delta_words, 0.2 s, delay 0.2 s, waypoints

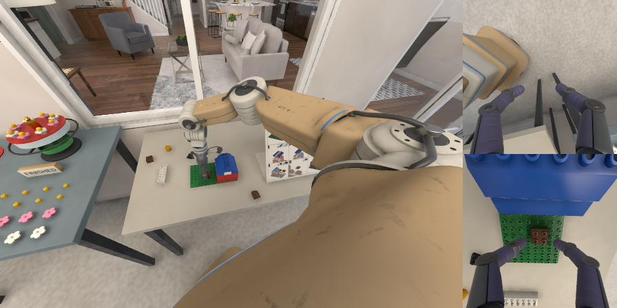R -120 588 419, 1 100 -1, 18 -1 -98, 43, tips 0 -30 145, 0 30 146. L -424 506 -119, 0 100 0, -100 0 8, 51, tips 0 34 146, 0 -33 146. Base. Head -42 48. Camera 639, 0 75 67, 100 0 0

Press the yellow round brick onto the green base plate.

R up 8 away 1 tipaway 0 open 1t500500500i500500501 L away 1 tipaway 1 ccw 1 close 1t500499499i500500500 B500500500 E502500
